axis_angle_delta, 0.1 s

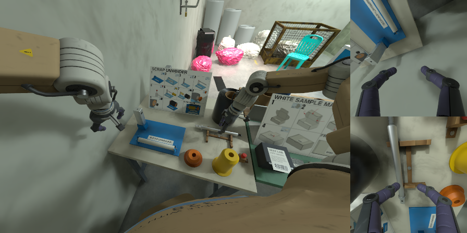R 376 -414 89, 11 13 -99, -75 66 0, 37, tips 0 -27 146, 0 27 146. L 468 102 259, 42 17 -89, -50 86 -7, 53, tips 0 35 146, 0 -34 146. Base. Head -21 47. Camera 92 -32 623, 63 -24 -74, -36 -93 0

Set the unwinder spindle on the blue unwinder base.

right position: 1.8 -2.2 -1.3; rotation: -0.16 -0.15 0.98 4.6; gripper: 3.7; thumb: 0.0 0.0 0.0; index: 0.0 0.0 0.0
left position: 0.0 0.0 0.0; gripper: 5.3; thumb: 0.0 0.1 0.0; index: 0.0 0.0 0.0
base: 0.0 0.0 0.0
head: 0.1 0.0
